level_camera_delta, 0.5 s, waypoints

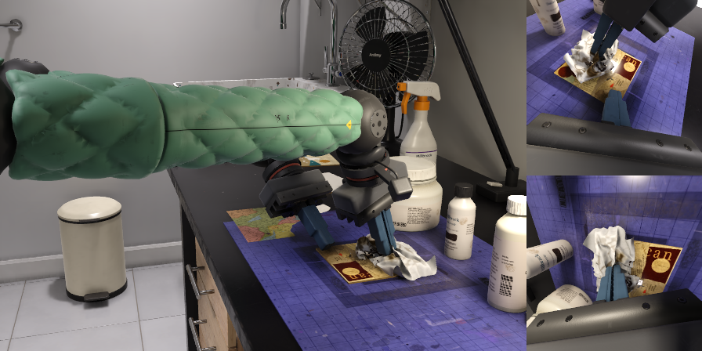R 184 350 818, 29 94 17, -77 34 -54, 2. L 97 363 864, 46 64 -62, -80 0 -59, 0. Camera 1144, 0 28 96, 100 1 0

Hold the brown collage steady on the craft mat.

R489501505500500500498 L500504500501500501500
